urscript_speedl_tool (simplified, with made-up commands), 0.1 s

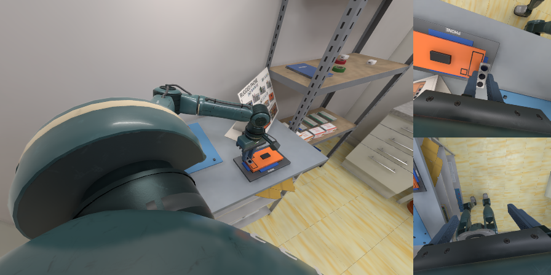R 322 193 -36, 0 100 0, 53 0 -85, 110. L 172 490 407, 0 100 -1, -89 -1 -45, 21. Base. Head 58 43. Camera 563, 0 68 73, 100 0 0

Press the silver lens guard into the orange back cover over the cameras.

right: speedl(in_tool([0.000, 0.000, 0.000, 0.00, 0.00, 0.00]), a=5)
right: rq_move(0)
left: speedl(in_tool([0.019, -0.037, 0.033, 0.00, 0.00, 0.00]), a=5)
left: rq_move(255)
set_base([0.000, 0.000, 0.00])
set_head([0.00, 0.00])
